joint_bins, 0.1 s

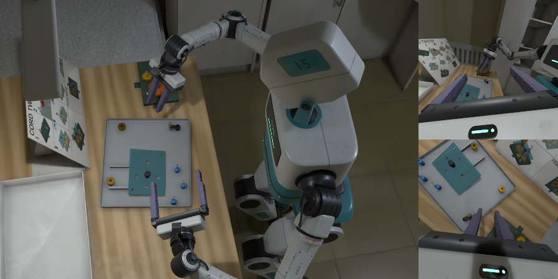R joints 48 56 -35 115 -108 94 6, 485 -262 105, 30 20 -93, 61 -79 3, 36. L joints 30 45 -14 105 -53 72 -37, 438 108 259, 2 -99 -10, -94 -6 33, 128. Torso joints 309. Base. Camera 491 847 1814, -9 -49 -87, -99 10 5

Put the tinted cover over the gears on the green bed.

133 122 124 123 130 131 116 72 128 128 128 128 128 128 128 255 128 128 128 128
